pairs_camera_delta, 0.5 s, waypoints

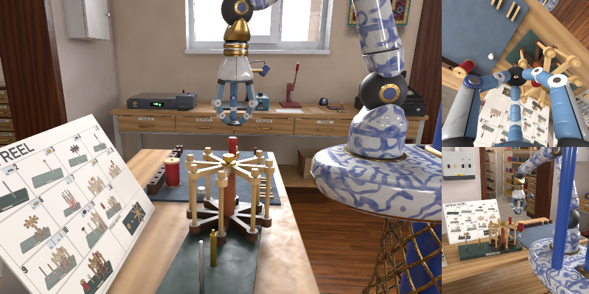R 32 -74 772, -2 96 29, 0 29 -96, 24, tips 0 -17 145, 19 10 146, -18 11 145. Base. Camera 405, 0 -96 -28

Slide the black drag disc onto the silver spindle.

position x=-42 y=+50 z=-184 rotation rx=-0.7 ry=+0.0 rz=+0.0 grip=-15 thumb thumb_x=+0 thumb_y=+14 thumb_z=-7 index index_x=-20 index_y=-10 index_z=-11 middle middle_x=+18 middle_y=-11 middle_z=-10 | base forward=+0 left=+0 turn_left=+0.0
